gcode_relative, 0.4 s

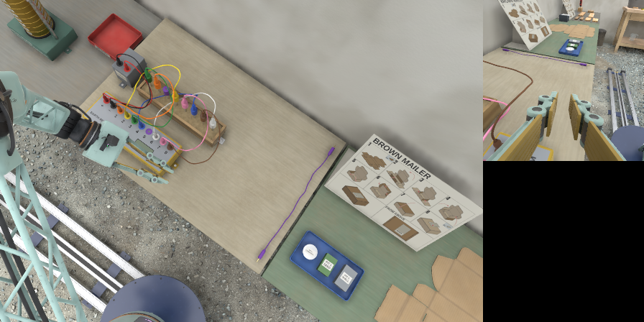R 536 271 159, 20 -83 -51, -98 -20 -6, 24. Camera 419 0 1282, 26 8 -96, 58 -81 9

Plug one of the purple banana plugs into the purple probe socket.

G91 G1 X8.0 Y-80.7 Z-0.2 A1.6 B-0.1 C-23.9 S23.6
